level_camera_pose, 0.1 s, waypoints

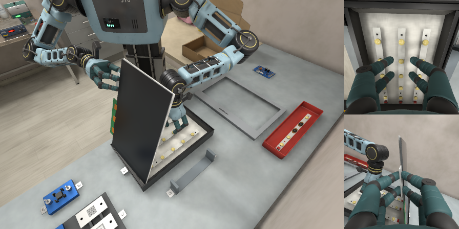R -189 368 450, 76 6 -65, -59 -35 -72, 0, tips 18 -7 130, 19 5 130, -19 7 130, -19 -5 130. L -10 584 434, 0 100 0, 65 0 -76, 32, tips 19 24 131, 19 -24 131, -19 -24 131, -19 24 131. Base. Camera 645, -3 76 64, 100 3 0
R453592362576506435441465428000t500500500i500500500m500500500r500500500 L498646359500600500565500424032t500500500i500500500m500500500r500500500 B500500500

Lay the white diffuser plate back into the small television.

R454593363576508435441465427000t501521487i501482491m500468475r500529479 L510639364501600500583499444054t500511500i500489501m500489500r500512500
